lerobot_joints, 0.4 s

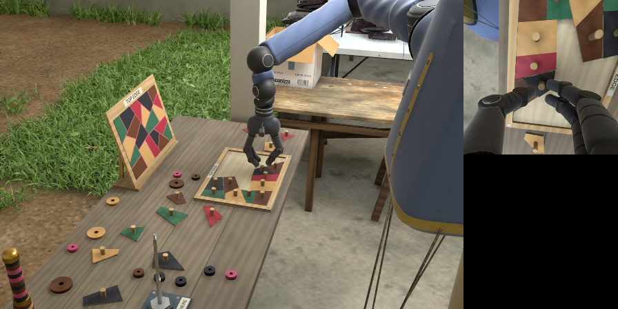R joints 76 76 -100 120 -71 -15 134, 521 -493 56, -1 0 -100, 100 -3 -1, 19, tips 0 -21 176, 15 20 178, -15 19 178. Torso joints 832. Base. Camera 358 1130 966, 15 -87 -48, -99 -17 0
{"j1.pos": 75.7, "j2.pos": 75.9, "j3.pos": -99.8, "j4.pos": 119.7, "j5.pos": -71.2, "j6.pos": -14.6, "j7.pos": 133.7, "grip.pos": 12, "thumb_x.pos": 0.0, "thumb_y.pos": -21.4, "thumb_z.pos": 176.4, "index_x.pos": 15.2, "index_y.pos": 20.0, "index_z.pos": 178.2, "middle_x.pos": -15.2, "middle_y.pos": 19.4, "middle_z.pos": 177.7, "t1.pos": 832.2, "forward.pos": 0.0, "left.pos": 0.0, "turn_left.pos": 0.0}

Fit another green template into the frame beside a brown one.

{"j1.pos": 77.8, "j2.pos": 71.2, "j3.pos": -97.7, "j4.pos": 119.2, "j5.pos": -75.5, "j6.pos": -12.6, "j7.pos": 135.2, "grip.pos": 12, "thumb_x.pos": 0.0, "thumb_y.pos": -21.0, "thumb_z.pos": 176.4, "index_x.pos": 15.2, "index_y.pos": 19.6, "index_z.pos": 178.2, "middle_x.pos": -15.2, "middle_y.pos": 19.3, "middle_z.pos": 177.6, "t1.pos": 832.0, "forward.pos": 0.0, "left.pos": 0.0, "turn_left.pos": 0.0}
